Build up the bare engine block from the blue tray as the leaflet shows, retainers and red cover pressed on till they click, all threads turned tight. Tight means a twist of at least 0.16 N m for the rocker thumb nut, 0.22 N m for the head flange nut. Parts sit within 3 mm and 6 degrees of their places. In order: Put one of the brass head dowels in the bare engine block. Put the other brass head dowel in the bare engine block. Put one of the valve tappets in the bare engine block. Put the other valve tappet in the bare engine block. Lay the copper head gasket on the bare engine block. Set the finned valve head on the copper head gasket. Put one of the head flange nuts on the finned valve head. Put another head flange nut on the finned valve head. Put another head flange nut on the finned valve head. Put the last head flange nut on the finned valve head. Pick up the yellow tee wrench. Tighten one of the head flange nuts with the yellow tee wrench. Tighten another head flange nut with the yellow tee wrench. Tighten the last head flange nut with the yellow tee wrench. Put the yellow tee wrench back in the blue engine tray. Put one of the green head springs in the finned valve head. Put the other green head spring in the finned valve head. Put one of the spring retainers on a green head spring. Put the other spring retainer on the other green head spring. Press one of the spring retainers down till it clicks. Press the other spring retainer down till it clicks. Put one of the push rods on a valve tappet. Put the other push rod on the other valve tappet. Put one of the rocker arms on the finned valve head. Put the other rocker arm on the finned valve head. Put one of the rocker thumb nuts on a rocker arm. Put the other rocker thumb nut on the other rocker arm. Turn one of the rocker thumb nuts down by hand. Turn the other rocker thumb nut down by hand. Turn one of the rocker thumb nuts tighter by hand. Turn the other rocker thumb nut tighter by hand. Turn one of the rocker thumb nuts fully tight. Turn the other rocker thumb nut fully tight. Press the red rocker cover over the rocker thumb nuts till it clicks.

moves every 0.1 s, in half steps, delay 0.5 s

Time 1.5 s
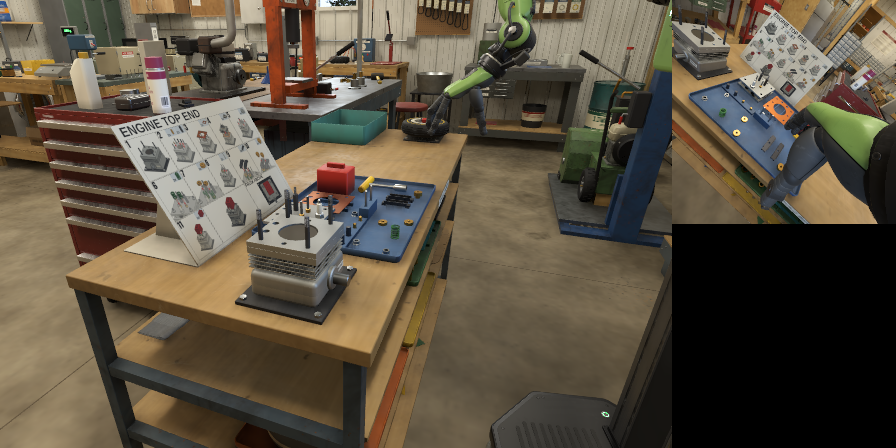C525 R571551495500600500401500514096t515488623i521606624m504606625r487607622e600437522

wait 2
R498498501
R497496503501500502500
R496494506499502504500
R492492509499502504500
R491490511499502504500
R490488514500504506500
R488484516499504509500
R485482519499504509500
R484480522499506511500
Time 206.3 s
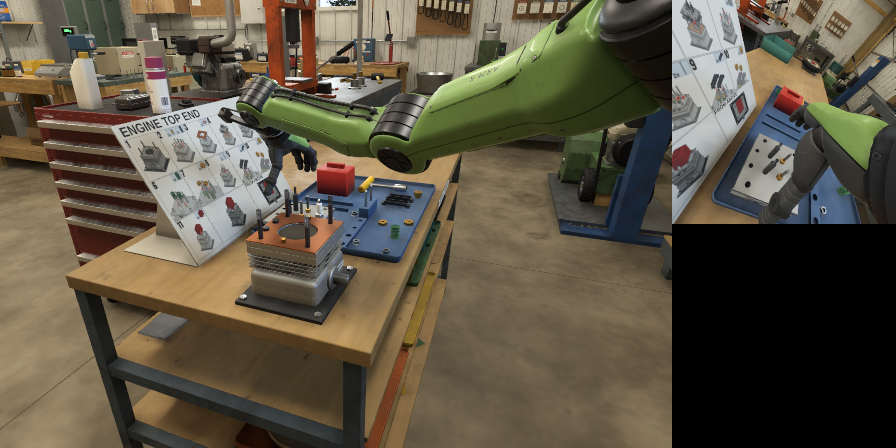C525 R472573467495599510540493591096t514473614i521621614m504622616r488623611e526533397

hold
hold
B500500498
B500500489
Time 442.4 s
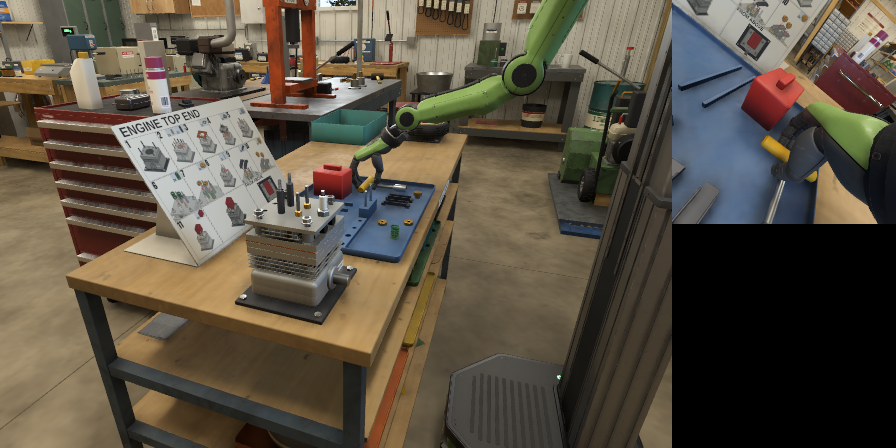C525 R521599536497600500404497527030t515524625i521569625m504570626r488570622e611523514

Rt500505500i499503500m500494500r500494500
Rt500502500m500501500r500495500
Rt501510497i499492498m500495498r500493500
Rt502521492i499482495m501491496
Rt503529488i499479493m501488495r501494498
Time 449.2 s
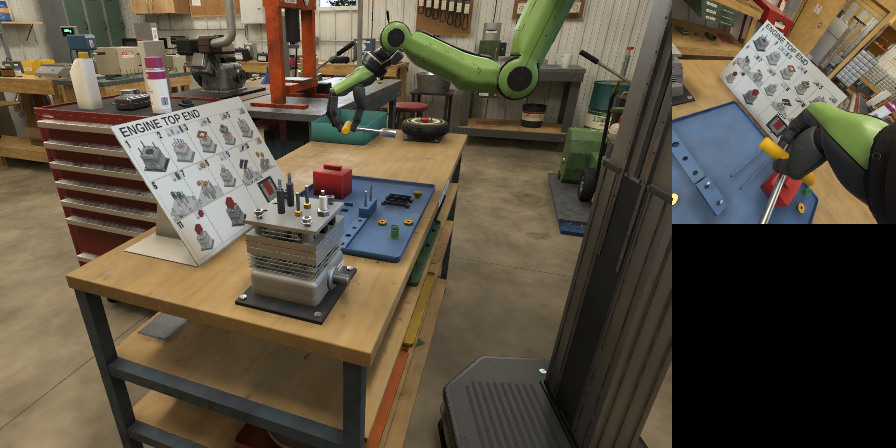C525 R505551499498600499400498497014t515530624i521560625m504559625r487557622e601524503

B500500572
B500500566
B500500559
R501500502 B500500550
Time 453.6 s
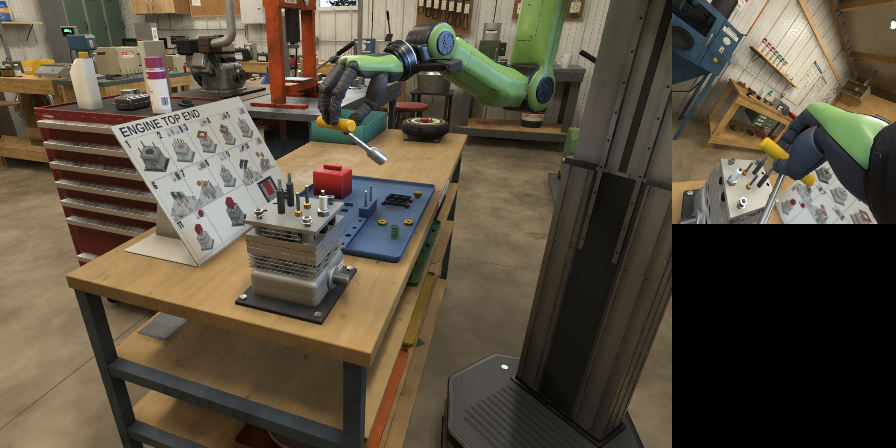C525 R501531418452583472430444455014t515530624i520560625m504559625r488557622e600527480

R481494493489502525500
R484494495490502526500
R489494497488502527500
R494494500487502525500
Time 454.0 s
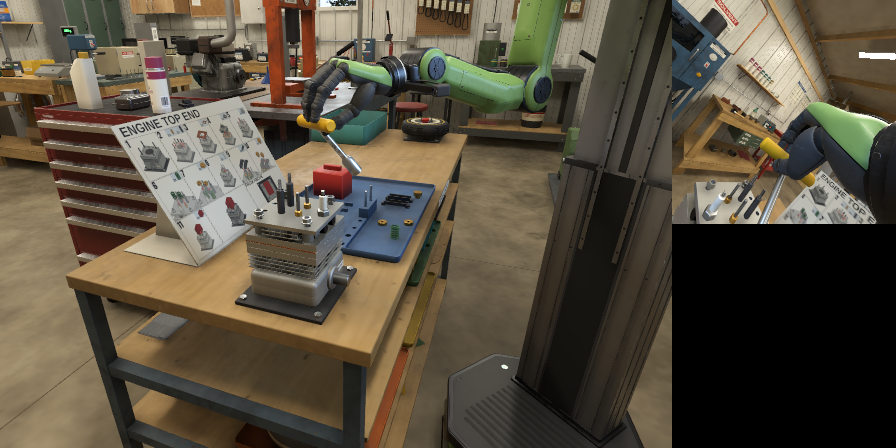C525 R493530414435568465444426462014t515530624i520560625m504559625r488557622e599527480

R499494503489502525500
R499496504489502525500
R504496505489502525500
R506496506489502525500
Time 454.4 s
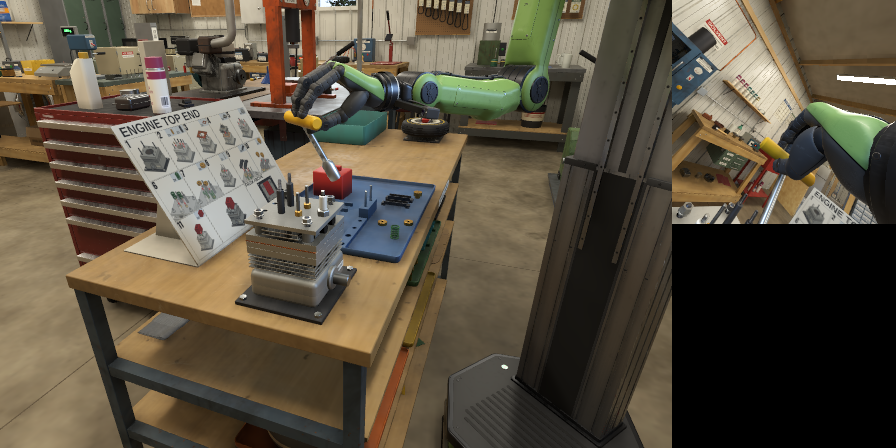C525 R489529413424551460459414469014t515530624i521560625m504559625r488557622e597527480

R509498510489502525500
R510502512489502525500
R511510509490500520500
R509518508492500515500
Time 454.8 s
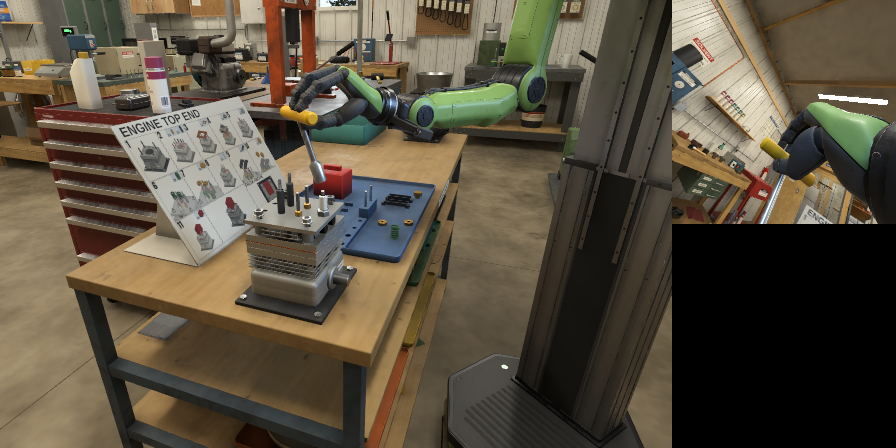C525 R489527414416535458473407476014t515530624i521560625m504559625r488557622e596527480

R506524506
R503526503499500504500
R503516501
hold
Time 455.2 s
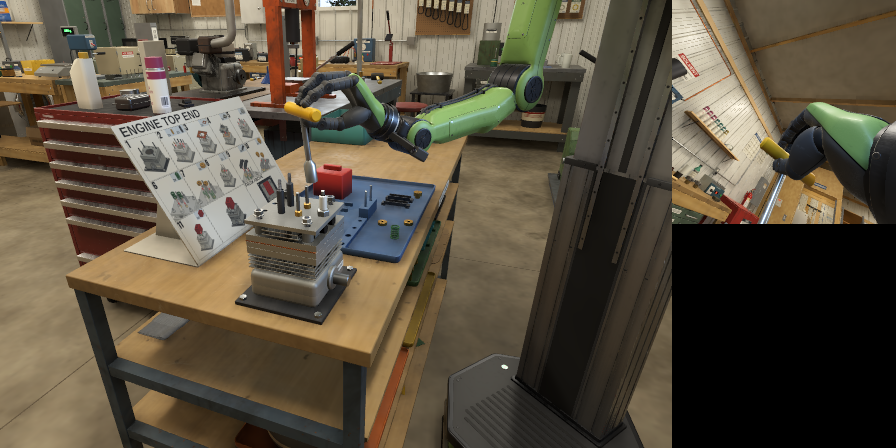C525 R491527416411514456492401485014t515530624i521560625m504559625r488557622e593526480

hold
hold
hold
R503504501499500503500
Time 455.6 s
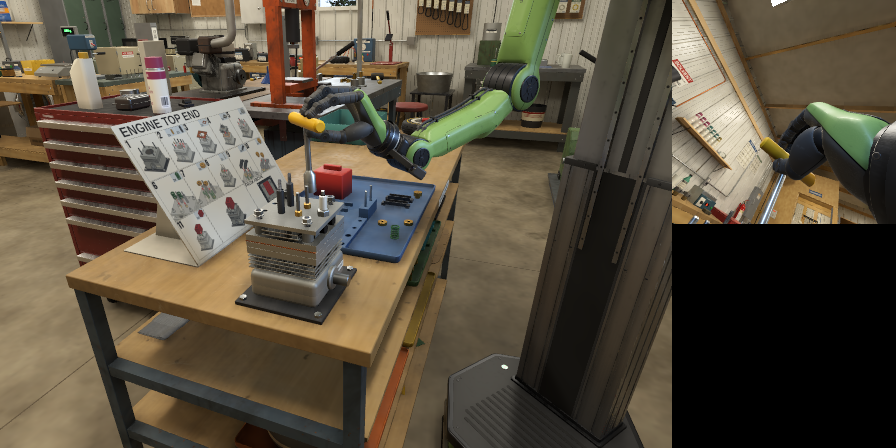C525 R492532417411509456496401487014t515530624i521560625m504559625r488557622e591526479

R503508501
R502512499499500503500
R500514500
R498514501
R498510501t500523492
R500508500
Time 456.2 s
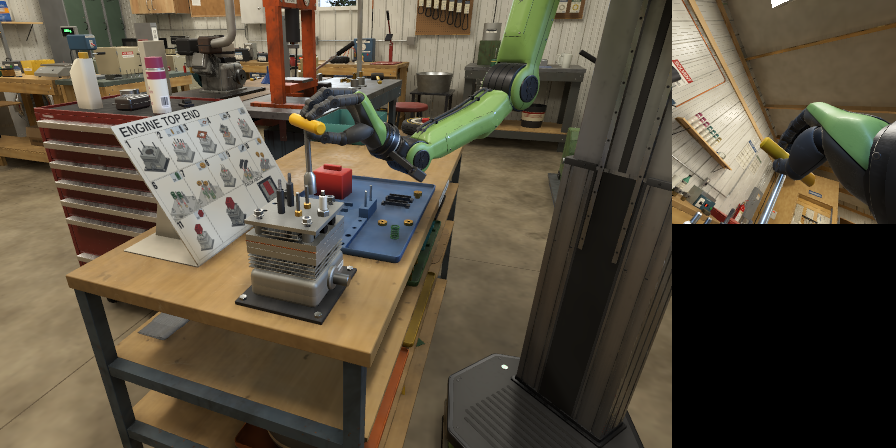C525 R492532417411509456496401487014t515530624i521560625m504559625r488557622e591526479

R500508500
hold
hold
R501502502
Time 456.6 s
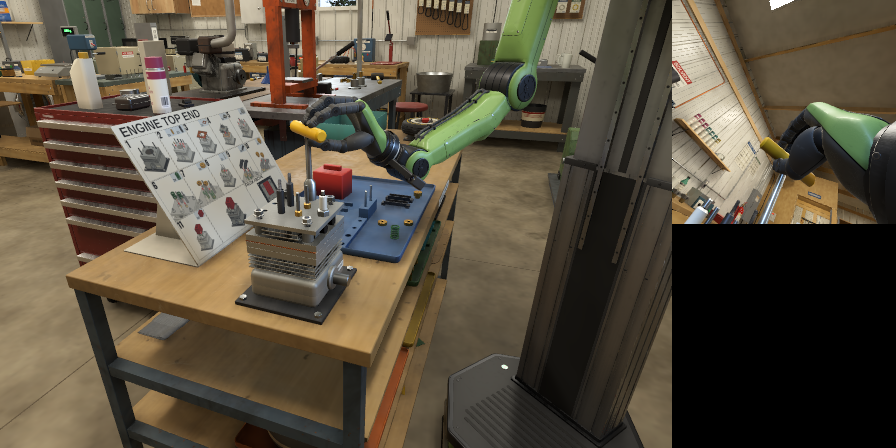C525 R492535417410507456498401488014t515530624i521560625m504559625r488557622e589525478

hold
Rt500521492
hold
hold
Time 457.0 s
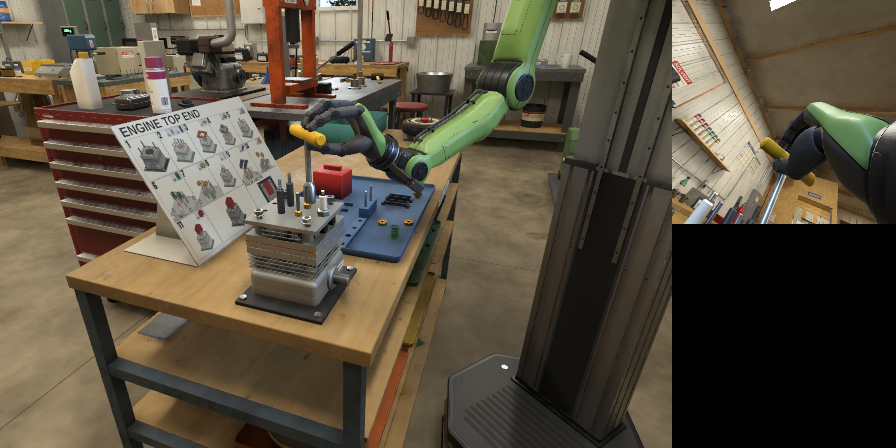C525 R492536417410507456498401488014t515531624i521560625m504560625r488557622e588525477

Rt500511497i500494498m500498499r500498499
Rt500500501i500499500m500499500r500499500
Rt500498500i500501500m500501500r500501500
Rt500498500i500502500m500503500r500503500
Rt500497499i500503499m500504499r500504500
Rt500493500i500508500m500509500r500509500
Rt499492500i500510500m500511500r500511500
Rm500508500r500511500
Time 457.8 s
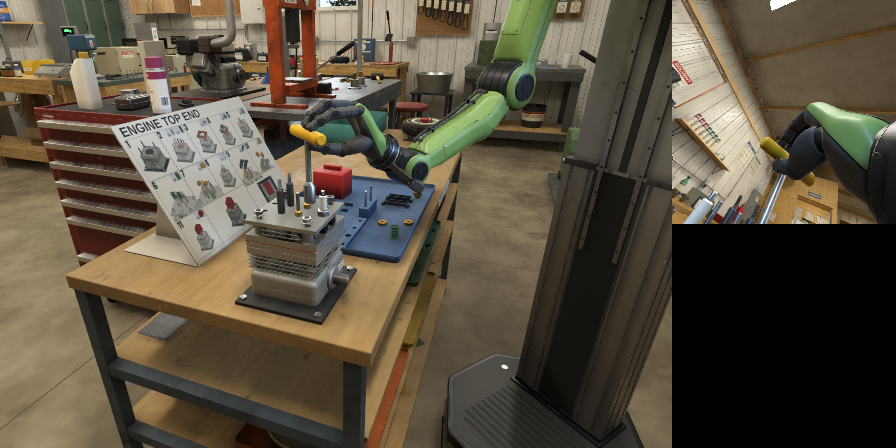C525 R492536417410507456498401488016t516530625i521561626m504560626r487557622e588525477

Ri500503500
Rt500499500
hold
hold
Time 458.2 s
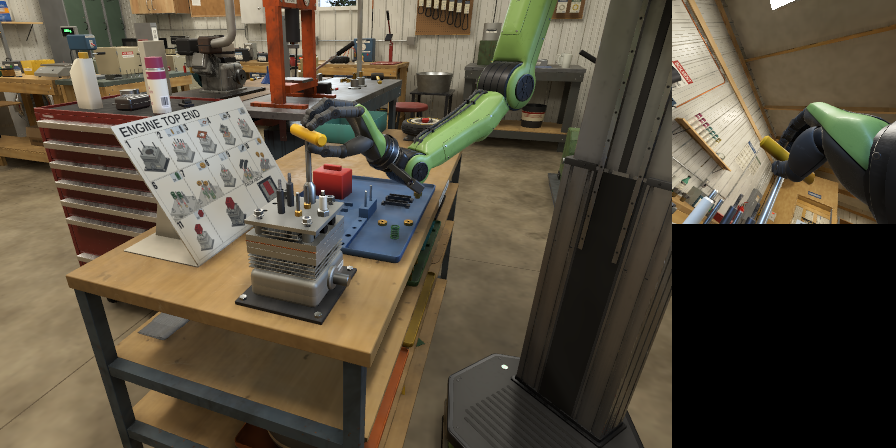C525 R492537417411508456497401488025t516526624i521566625m504566625r487563622e588525477

R499500498501500497500
R501498497501498491500
R502496499505498482500
R500496500507496475500
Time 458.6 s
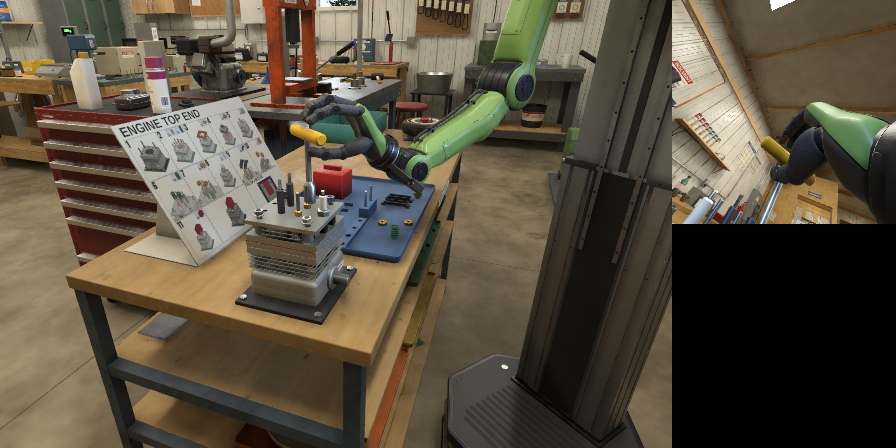C525 R492537417411508456497401488038t515520624i521573625m504574625r487574622e588525477

R502496499509496470500
R501496497511496467500
R501496497510496465500
R499496496510498465500
R499498498514498464500
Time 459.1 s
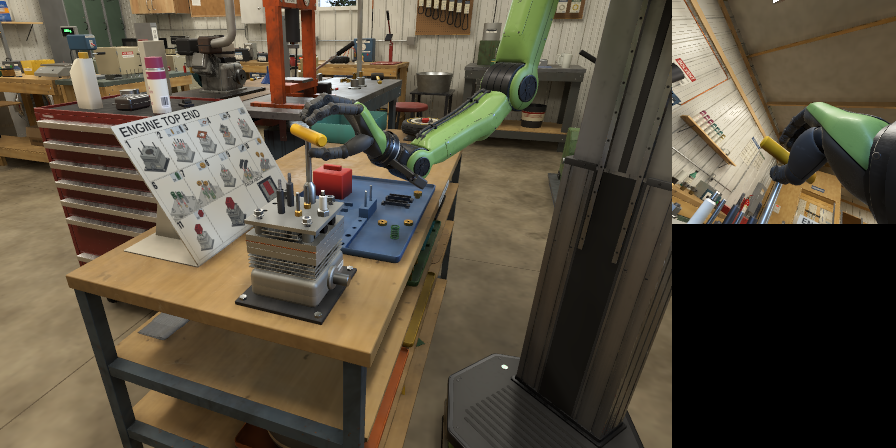C525 R492537416412517455488402485038t515520624i521573625m504574625r487574622e593526480

R499496498516498465500
R497494499519500467500
R497494499519500469500
R496496499519500469500
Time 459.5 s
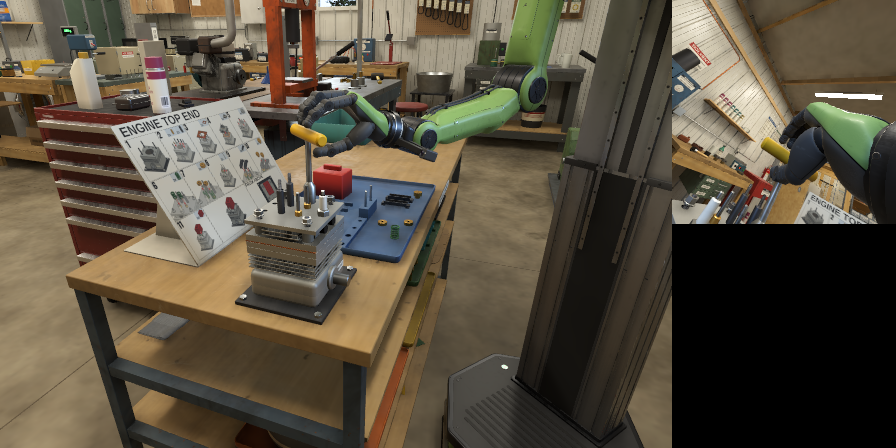C525 R492537416419538455468408479038t515520624i521573625m504574625r487574622e598527483

R496498499519500467500
R494496500521500466500
R494496502521500466500
R494496502519500469500
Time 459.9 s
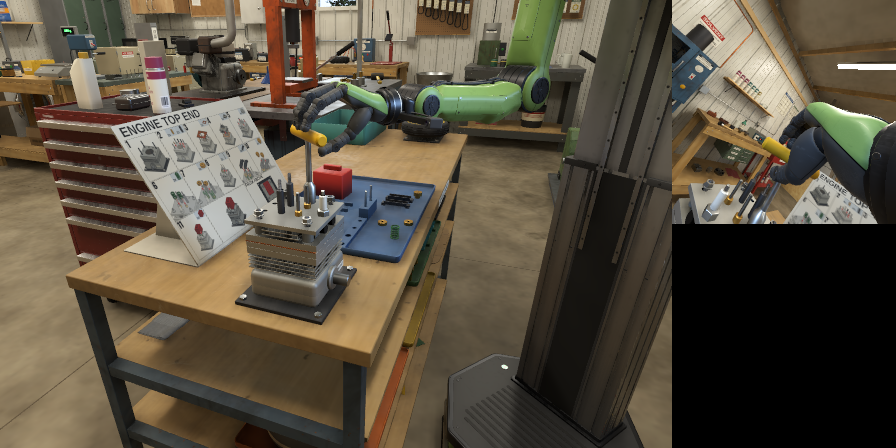C525 R493537416435565461444424467038t515520624i521573625m504574625r487574622e598527483

R494498500519500469500
R492496501519500467500
R492496501519502467500
R492498501519502467500
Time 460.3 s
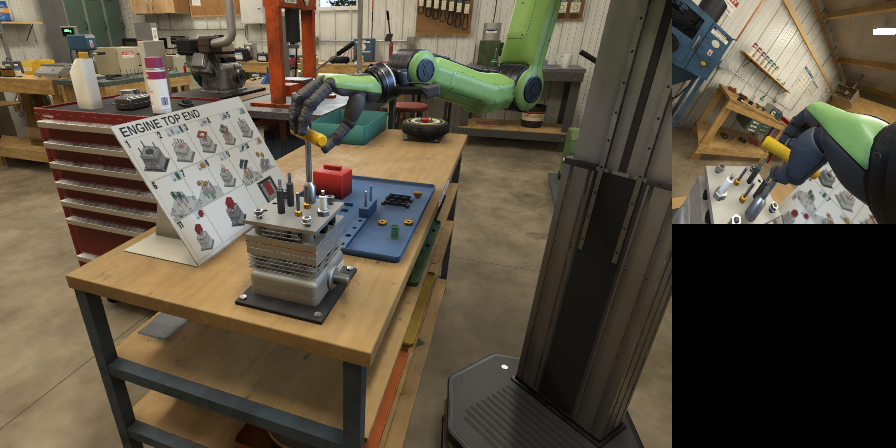C525 R492537416453583472428445457038t515520624i521573625m504574625r487574622e591526479

R494500500521502466500
R494498500521502466500
R492498501519502467500
R492498501519502469500
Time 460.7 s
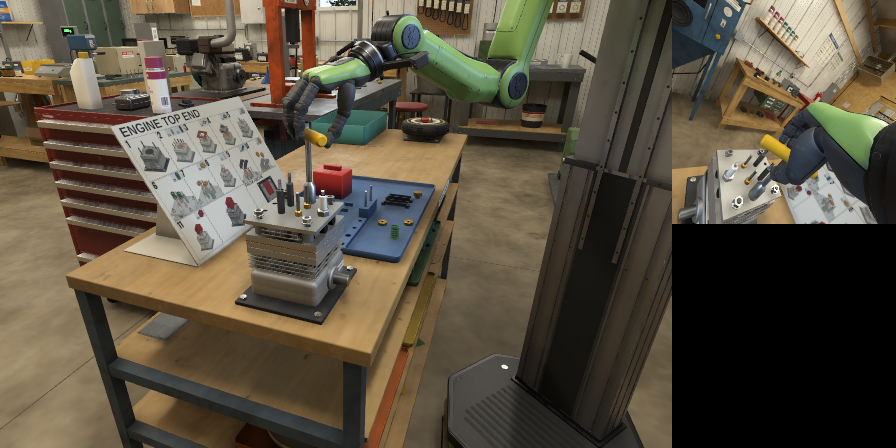C525 R492537417471594483419466452038t515520624i521573625m504574625r487574622e583523475

R492500502519502467500
R492500502519504467500
R492498501517506467500
R492498501517506469500
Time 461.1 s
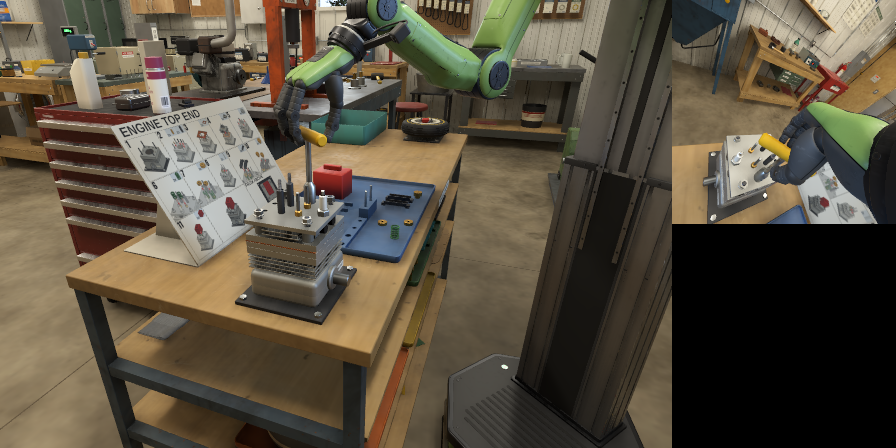C525 R491537418499600498413498450038t515520624i521573625m504574625r487574622e567515467

R492500501517504469500
R493500498517504469500
R493500498516502472500
R495500497512500477500
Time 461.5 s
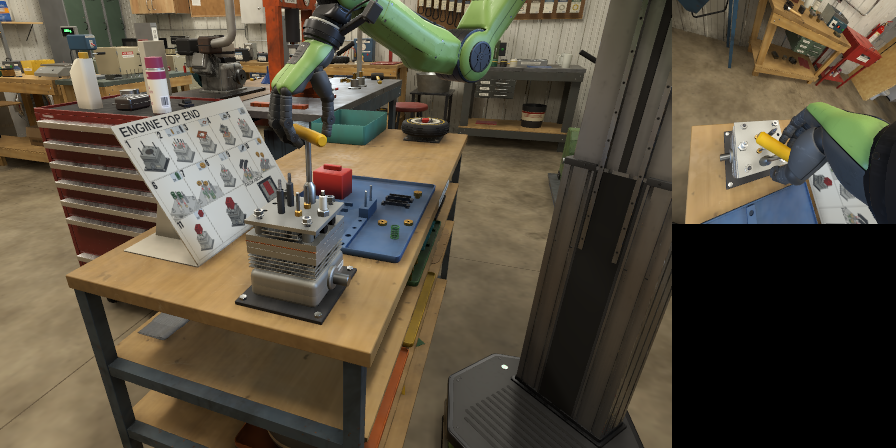C525 R490537418523597512415526454038t515520624i521573625m504574625r487574622e556506461

R497500499508498485500
R500500500504498492500
hold
R500500500500500500500
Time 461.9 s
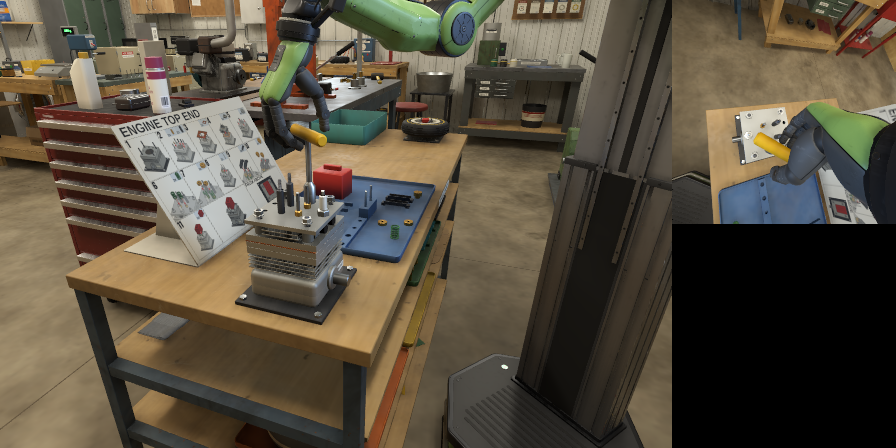C525 R490536419543588521421548461038t515520624i521573625m504574625r487574622e548496457

hold
hold
R500500500
hold
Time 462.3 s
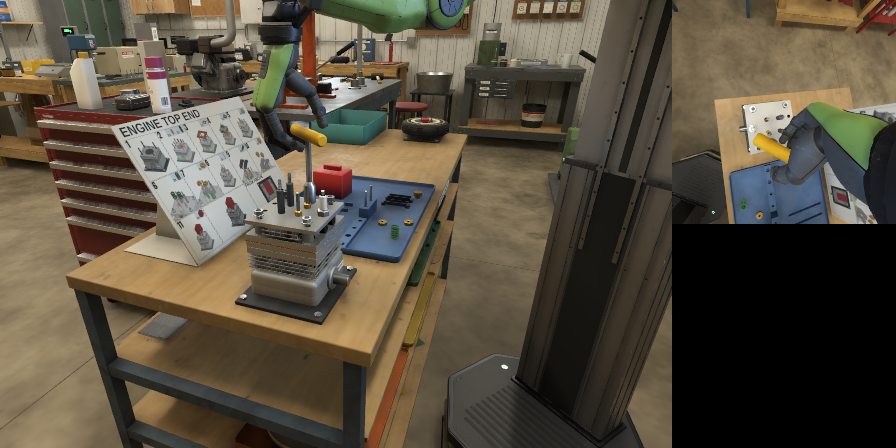C525 R490536419553580528428560464038t515520624i521573625m504574625r487574622e542487453

hold
R499498498500498500500
R497498497500494500500
hold
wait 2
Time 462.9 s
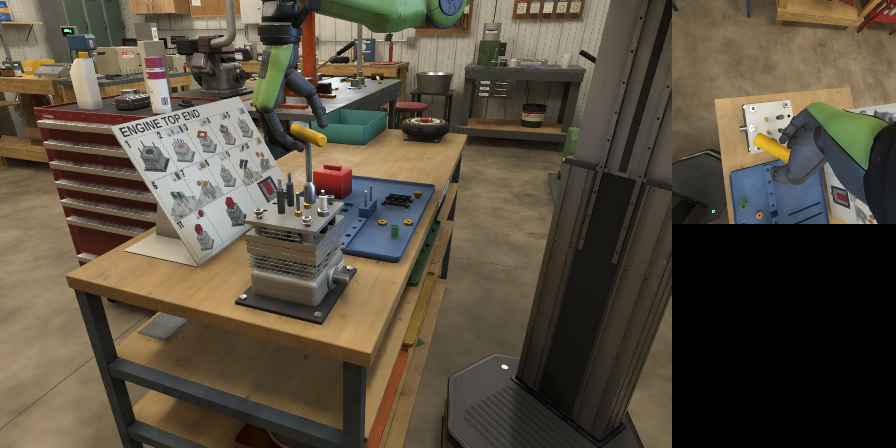C525 R489536419553580528428560464038t515520624i521573625m504574625r487574622e542487453

Rt500505500i500495500m500496500r500495500
Rt500512500i500488500m500488500r500488500
Rt500509500i500491500m500491500r500492500
Rt500506499i500497499m500498499r500494499
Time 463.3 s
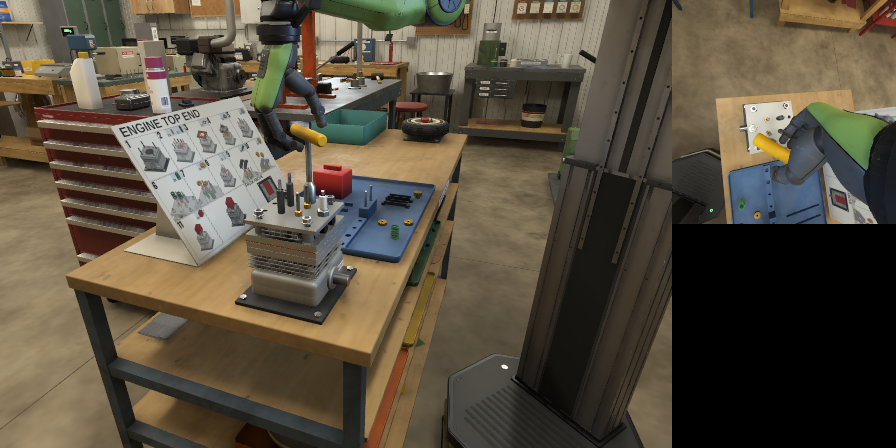C525 R489536418553580529429560462038t515520624i521573625m504574625r487574622e542486453

Rt501513496i500493497m500497498r500497500
Rt502520493i500489496m500494498r500495500
Ri500488497r500496499
Rr501495498
Rr501495498
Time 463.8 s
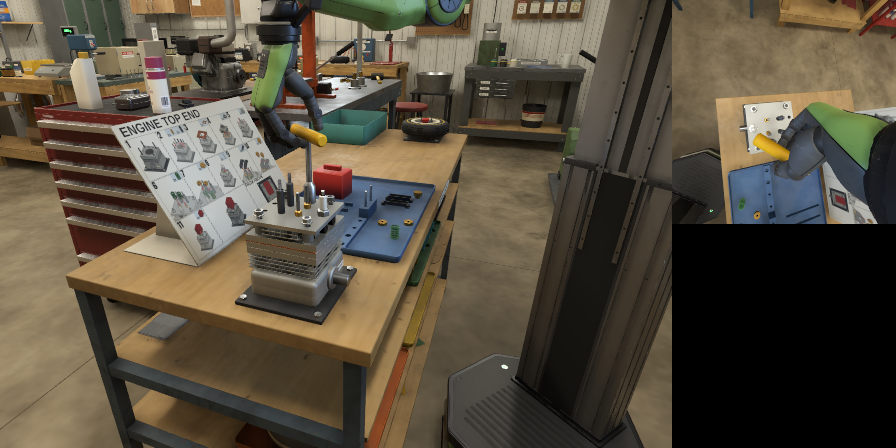C525 R489536418552580529429560462019t515530624i521564626m504564625r487564622e542486453

Rr500497499
Rt500518494
hold
hold
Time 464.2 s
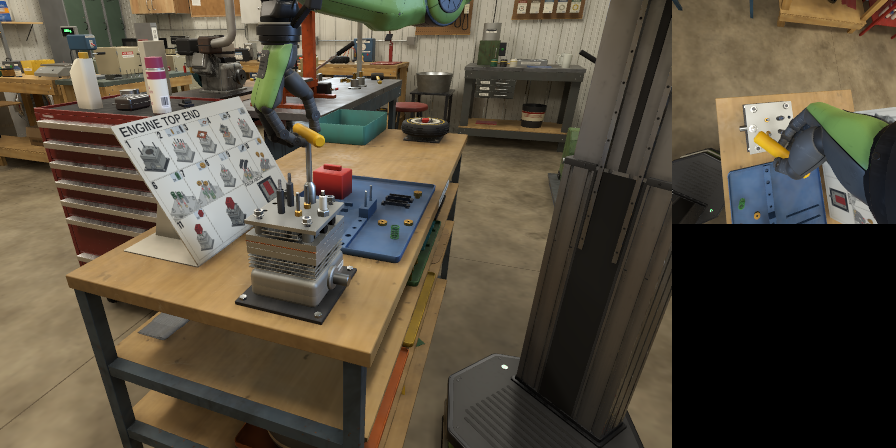C525 R489536418552580529429560462015t516533623i521563625m504563625r487561622e542486453

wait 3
R501496502
R501490502
R500484500
R500482500500496500500t499517494i499487496r501497499
R501484497500480500500
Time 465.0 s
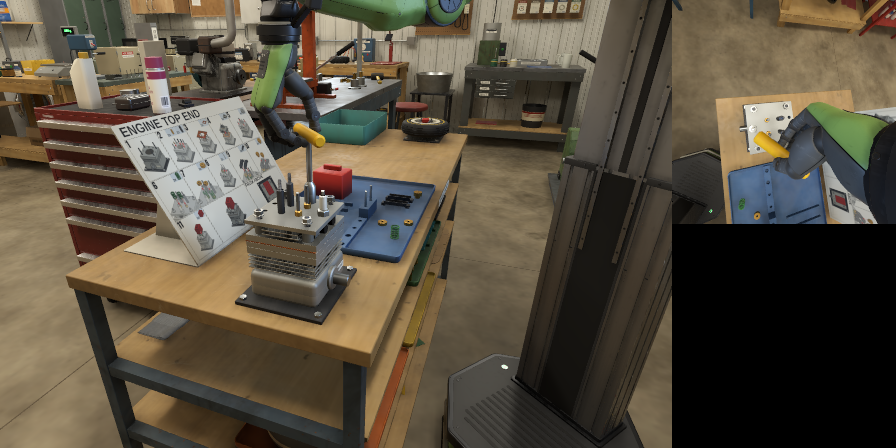C525 R489536418552580529429560462015t516533624i521563625m504562625r487561622e542486453

R503486497499458498500
R506482494499430498500
R509474495497410499500
R510466497497400499500
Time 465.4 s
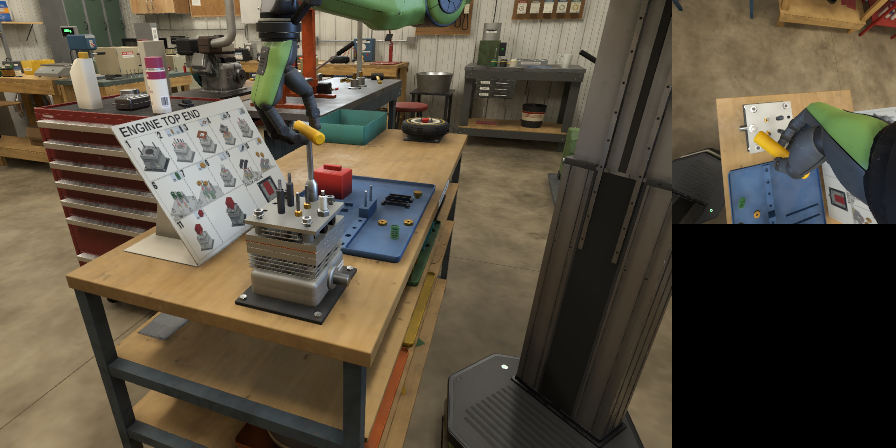C525 R489534418552580529429560462014t516533623i521563625m504563625r487561622e542486453

R510458499497402499500
R508448499497420499500
R507448502498442501500
R503464501500468500500
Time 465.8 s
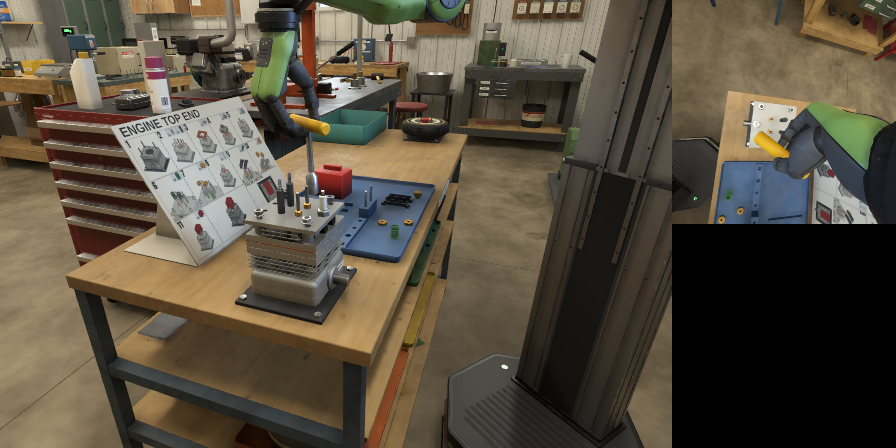C525 R489531418542580543444560443014t516533623i521563625m504563625r488561622e542484451

hold
R500498500
hold
B500500502
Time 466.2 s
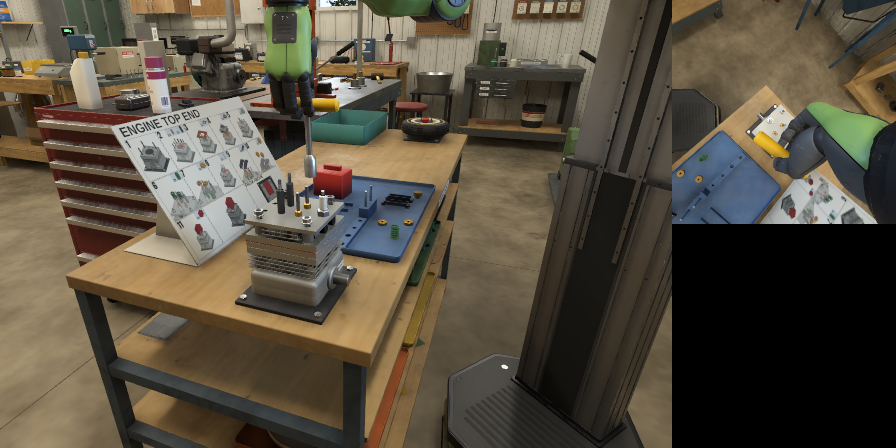C525 R490521419503581558497559419014t516533623i521563625m504563625r488561622e543484448

R502498499500500500500 B500500509
B500500519
B500500524
Rt499516494m501495497 B500500516
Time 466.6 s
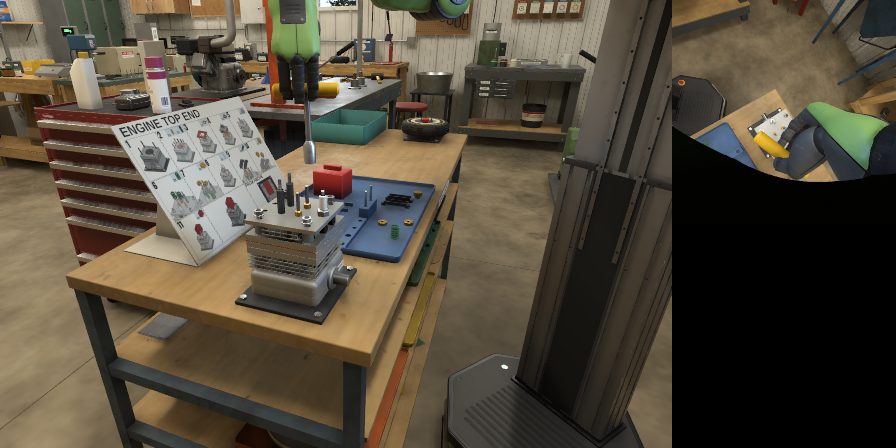C525 R490518419498581559505559419014t516533623i521563625m504563625r488561622e543483448

B493500505
R499498504 B479500499
B467500499
B465500499
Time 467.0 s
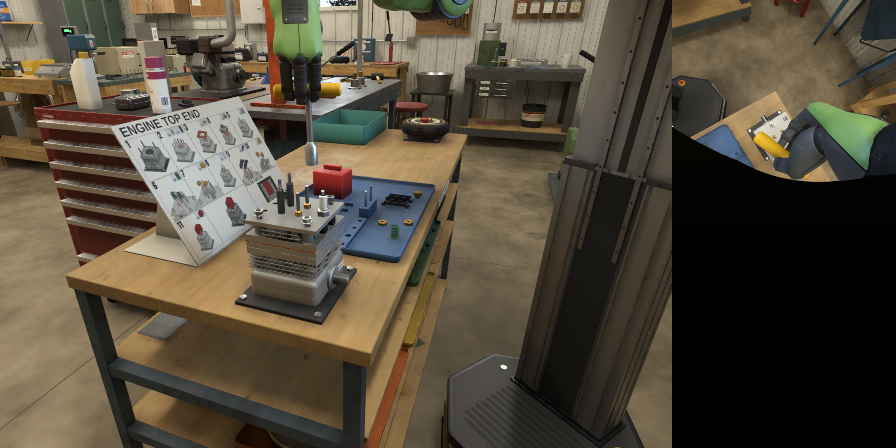C525 R491518415497581558507558419014t516533623i521563625m504563625r488561622e544483445

B474500499
hold
hold
hold
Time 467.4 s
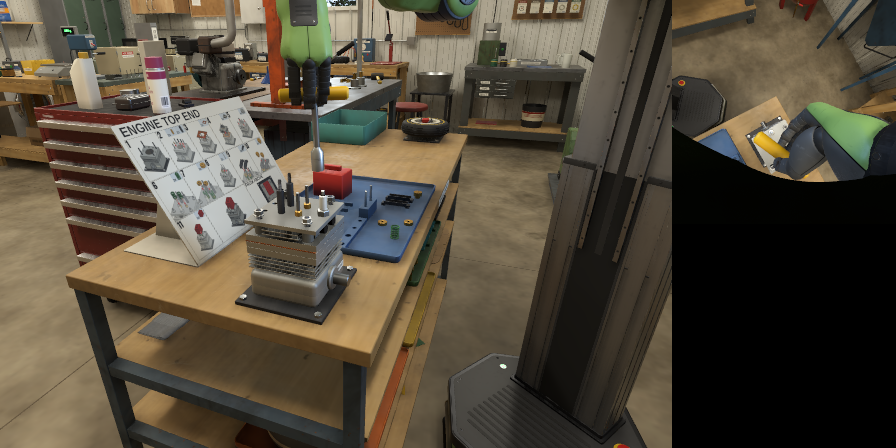C525 R495519413496581559510559420014t516533623i521562625m504562624r488561622e550483447

hold
hold
hold
hold
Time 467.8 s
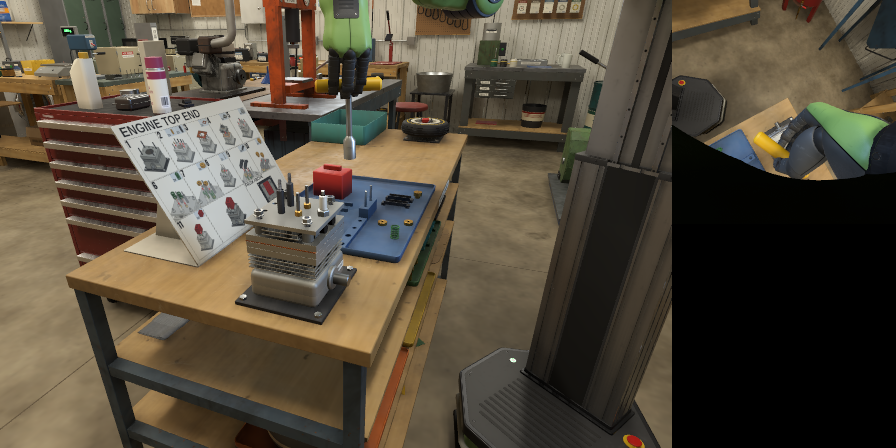C525 R506517420495581558509558419015t516533623i521562625m504562624r488561622e556483451

hold
hold
hold
R486496494
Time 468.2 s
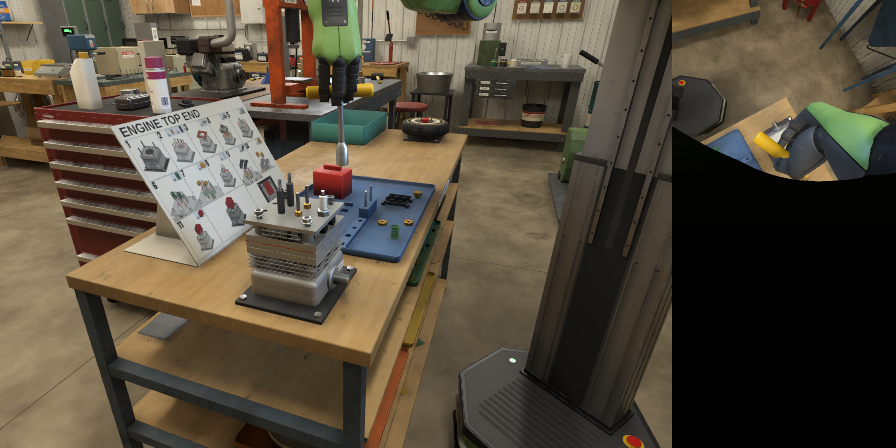C525 R503518419496581558509559420015t515533623i521562625m504562624r488561622e556483450

R469500487501502502500m500496499
R474514490
R490530495500500500500
R499538498
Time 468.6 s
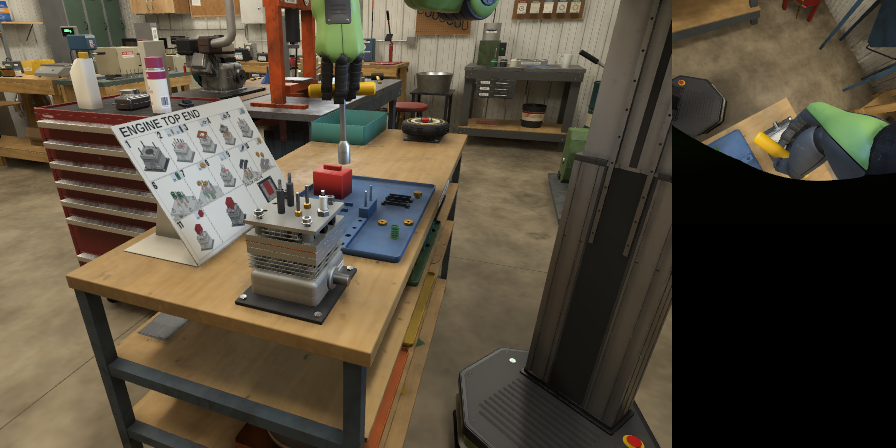C525 R504518418496581558509559420015t515533623i521562625m504562624r488561622e556483451

R502538499
R503536501
R502532499
R499520498
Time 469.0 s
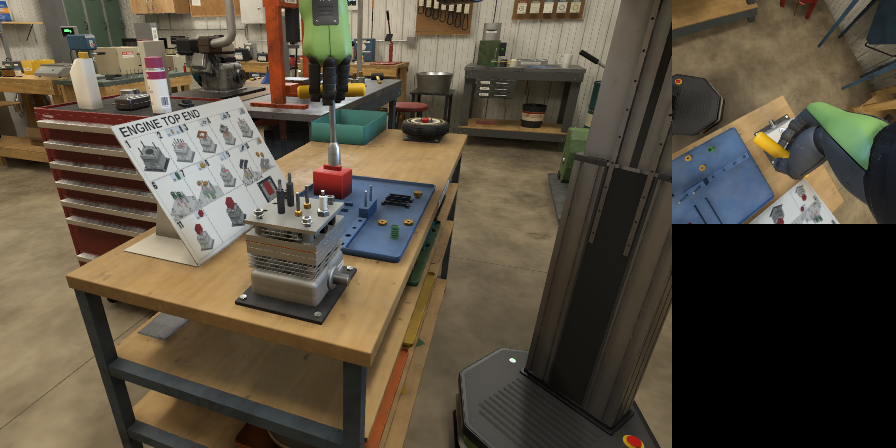C525 R499519417496581559508559420015t515533623i521562625m504562624r488561622e553477449

hold
R502498499
hold
hold
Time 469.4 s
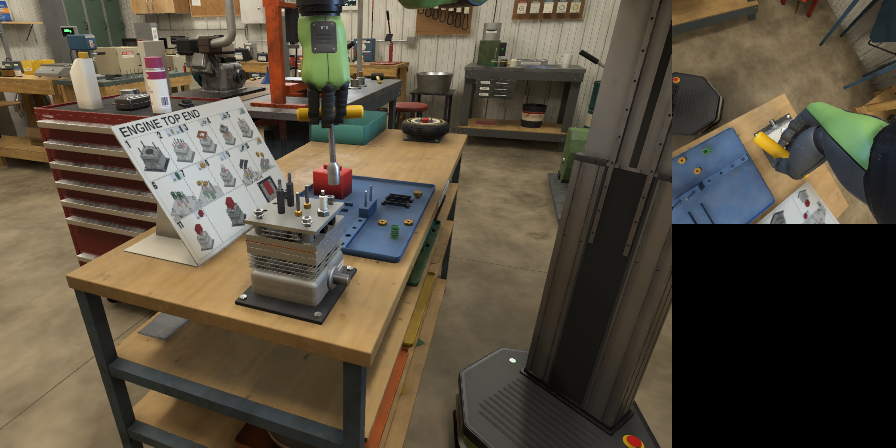C525 R499529417495581559508559420015t515533623i521562625m504563624r488561622e553479450

R500498500
hold
hold
hold
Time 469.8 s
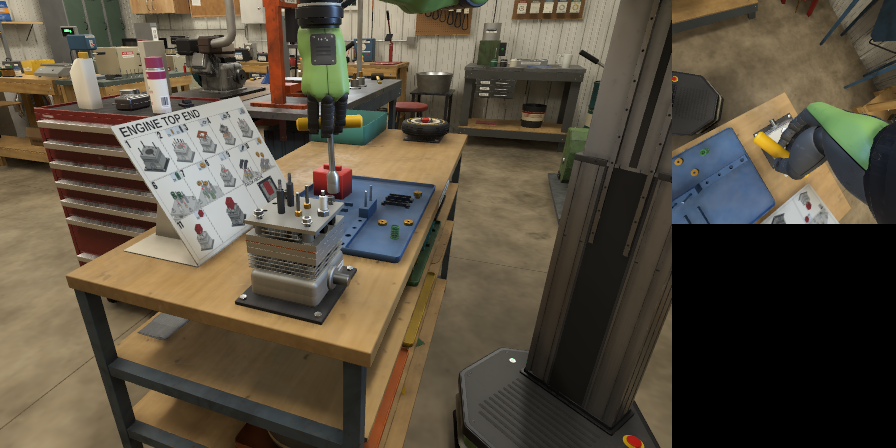C525 R499530417495581559508559420015t515533623i521562625m504563624r488561622e554479450

hold
R501498502t501516494i499488495
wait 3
R503498503496500506500
R504500507492502513500
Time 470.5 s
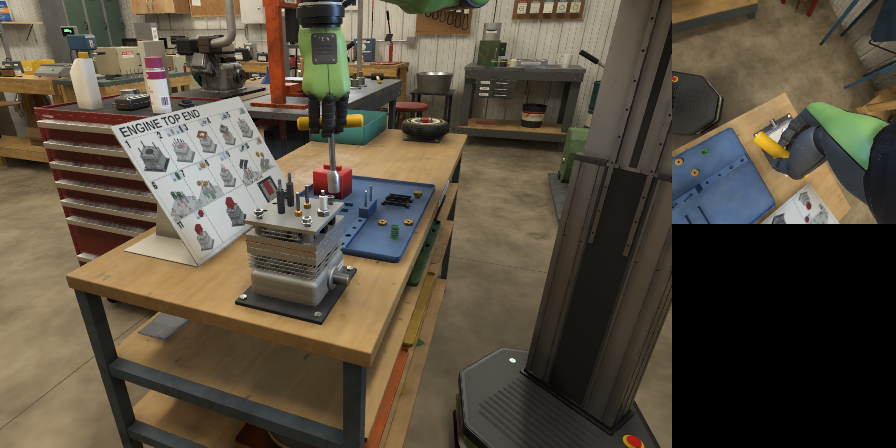C525 R499530417495581559508559420015t515533623i521562625m504562624r488561622e554479450

R510504512488502516500
R515506514490502514500
R514506510494500508500
R506504504
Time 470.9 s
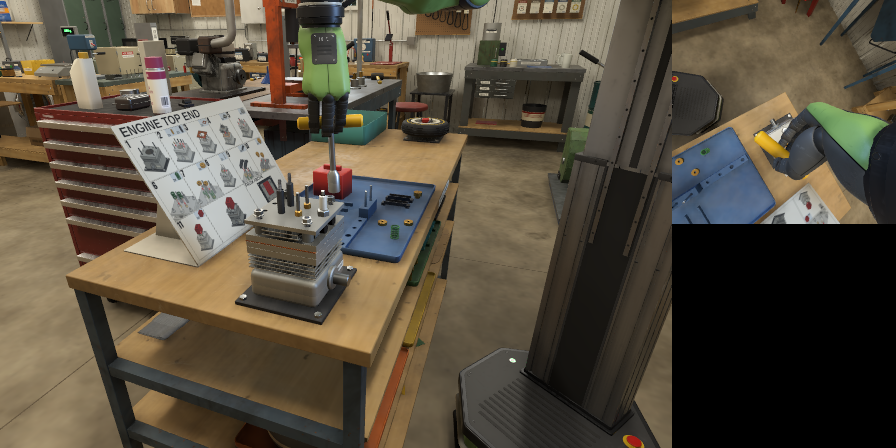C525 R499530417495581559508559420015t516533623i520563625m504562624r488560621e554479450

R500504500
R498504501
R498502501
R497502499
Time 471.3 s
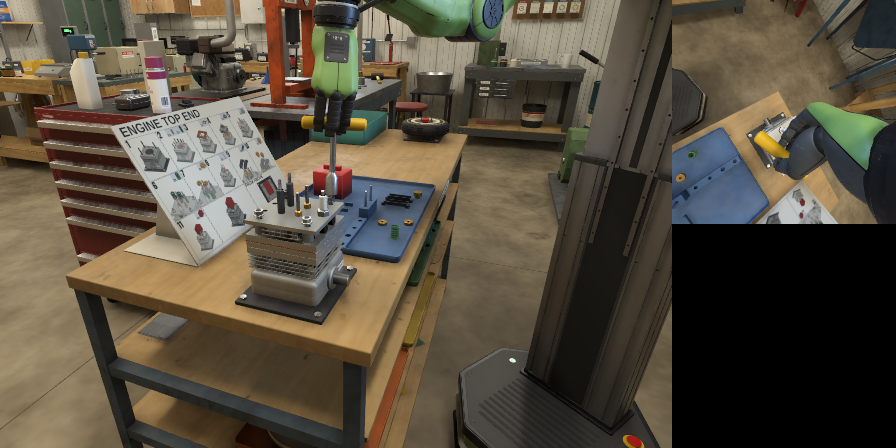C525 R501532419487584552501553415014t516533623i520563625m504562624r488560621e561494455

R497502497
R494504496500502500500
R489504493501516496500
R487504494502530493500
